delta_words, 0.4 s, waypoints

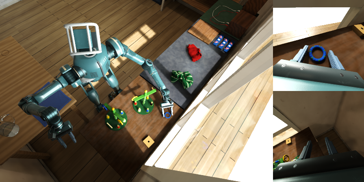R -337 894 98, 33 74 -58, -87 0 -50, 44. L 336 1305 392, 17 57 -80, -98 0 -20, 68. Base. Camera 1322, 4 90 43, 100 -4 0

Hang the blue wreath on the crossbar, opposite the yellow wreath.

R up 1 tipaway 0 L right 0 tipaway 0 close 21 B500500500
